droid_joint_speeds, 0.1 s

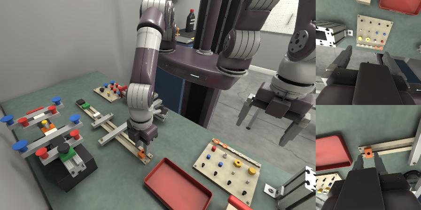R joints -32 61 13 60 0 46 32, 500 91 62, 0 -1 -100, 2 -100 1, 35. L joints 35 7 21 115 0 36 -34, 320 371 218, 0 1 -100, 0 -100 -1, 94. Torso joints 738. Base. Camera 710 333 501, -60 -51 -61, -66 75 3

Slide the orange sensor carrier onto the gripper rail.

[0.02, 0.04, 0.09, 0.03, 0.06, -0.26, -0.06, 0.63, 0.00, 0.00, 0.00, 0.00, 0.00, 0.00, 0.00, 0.00, 0.001, 0.000, 0.000, 0.00]
